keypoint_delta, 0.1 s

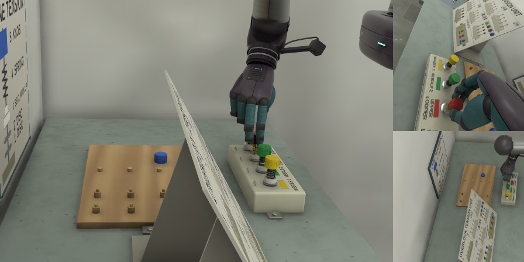R 136 345 1066, 0 100 1, -31 1 -95, 16, tips 14 31 124, 23 61 125, 6 62 124, -9 40 58, -21 40 53. Base. Camera 423, 2 30 95, 100 -5 0

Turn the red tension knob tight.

R501498500504501479493501520t504522493i499491496m501491496r500500500l500501499 B500500500
